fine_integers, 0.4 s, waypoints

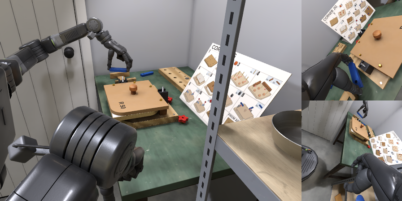R 361 -247 144, 0 0 -100, 34 94 0, 35, tips 15 12 124, 15 81 125, 6 43 75, -10 40 67, -21 39 59. L 485 464 139, 0 0 -100, -91 41 0, 81, tips 15 3 126, 25 -95 126, 5 -92 125, -10 -42 56, -22 -41 51. Base. Camera 342 -542 492, 26 84 -47, 96 -29 1
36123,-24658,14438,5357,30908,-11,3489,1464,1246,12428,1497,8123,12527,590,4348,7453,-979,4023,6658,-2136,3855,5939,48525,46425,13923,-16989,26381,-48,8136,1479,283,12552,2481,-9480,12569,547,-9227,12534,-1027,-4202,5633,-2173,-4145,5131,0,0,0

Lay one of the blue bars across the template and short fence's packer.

36129,-24653,14429,5356,30914,14,3466,1477,1242,12425,1501,8124,12525,588,4349,7463,-984,4064,6639,-2080,3786,5945,48748,44636,15086,-12916,28606,-54,6627,1574,-1605,12736,2209,-8279,12669,679,-8413,12463,-1019,-4349,5561,-2101,-4057,5199,-1,-5,-5
